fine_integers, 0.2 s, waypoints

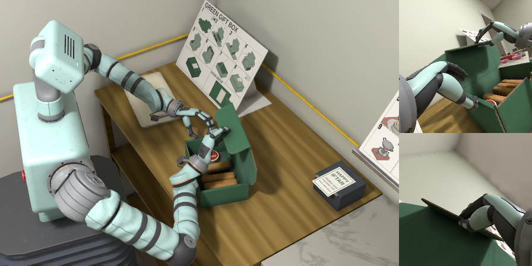R 517 15 208, 93 38 -5, 6 -1 100, 0, tips 11 33 103, 17 44 105, 4 49 106. L 483 142 104, 28 -71 -65, -69 32 -65, 52, tips 12 -9 101, 18 -73 105, 4 -73 106. Base. Camera 66 -1131 1372, 22 69 -69, 95 -32 -2
51724,1524,20797,10589,15217,14788,4,1065,3346,10327,1738,4352,10485,377,4869,10601,48338,14191,10406,12551,-24875,12819,5181,1241,-878,10126,1796,-7332,10546,376,-7306,10551,0,0,0

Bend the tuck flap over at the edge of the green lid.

51843,1349,20410,11184,15709,14528,8,1277,4551,9922,1653,3461,10089,382,4087,10307,48491,14029,9873,12576,-24947,12776,6653,637,622,10026,1793,-7349,10545,378,-7322,10554,-6,-15,4
